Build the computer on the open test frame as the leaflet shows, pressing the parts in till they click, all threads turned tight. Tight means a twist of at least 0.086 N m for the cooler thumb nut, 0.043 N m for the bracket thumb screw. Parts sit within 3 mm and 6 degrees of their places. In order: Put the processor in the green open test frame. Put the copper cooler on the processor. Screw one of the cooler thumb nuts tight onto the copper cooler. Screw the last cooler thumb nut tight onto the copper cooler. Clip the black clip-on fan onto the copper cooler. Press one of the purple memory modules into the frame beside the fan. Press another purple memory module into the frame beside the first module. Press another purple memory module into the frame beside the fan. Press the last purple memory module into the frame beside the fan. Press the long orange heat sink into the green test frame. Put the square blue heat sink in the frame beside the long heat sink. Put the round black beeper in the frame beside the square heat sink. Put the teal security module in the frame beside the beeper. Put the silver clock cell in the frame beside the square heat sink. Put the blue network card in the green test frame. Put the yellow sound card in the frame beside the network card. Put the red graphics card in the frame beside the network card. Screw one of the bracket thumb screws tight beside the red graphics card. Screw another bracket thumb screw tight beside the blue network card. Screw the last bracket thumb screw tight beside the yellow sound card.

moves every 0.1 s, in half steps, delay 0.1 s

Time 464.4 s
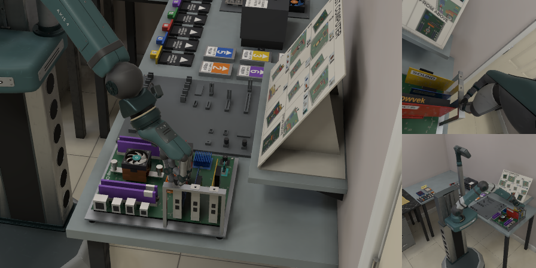C537 R488724507504600497578495438001t515535625i516558626m507544569e405623568

Rt503498500i500503500
Rt503496499i500505499
Rt500497499
Rt495498500i504502500
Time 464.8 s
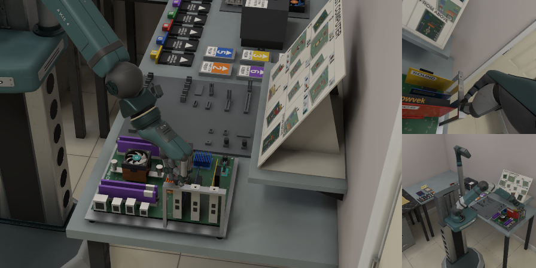C537 R489724507504600497578495438006t518532625i516561625m507544570e405623568

Rt490501500i509499500
Rt488504500i510496500
Rt492506500i507495500
Rt499508499i501493499
